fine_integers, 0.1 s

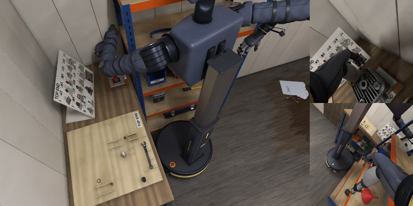R 17 -467 242, 0 0 -100, 13 99 0, 96, tips 15 -12 123, 21 106 124, 4 106 125, -13 107 122, -28 104 102. L 645 269 187, 1 1 -100, -60 -80 -1, 29, tips 15 -25 125, 24 -69 125, 6 -69 125, -10 -41 66, -21 -39 60. Base. Camera -430 560 1135, 47 -30 -83, -59 -81 -4
1723,-46653,24185,-2070,-31329,-54,9600,1497,-1198,12308,2110,10568,12423,397,10621,12529,-1253,10671,12162,-2811,10439,10221,64517,26857,18700,-29743,9818,-145,2894,1519,-2478,12473,2394,-6861,12549,590,-6883,12511,-966,-4057,6588,-2128,-3887,5959,0,0,0

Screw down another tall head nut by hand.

1718,-46634,24194,-2069,-31330,-51,9600,1493,-1193,12310,2112,10562,12425,393,10616,12531,-1256,10666,12164,-2812,10435,10223,64442,26960,18637,-29746,9819,-139,2662,1524,-2729,12475,2393,-6613,12548,590,-6687,12511,-968,-4061,6604,-2107,-3887,5961,1,0,0
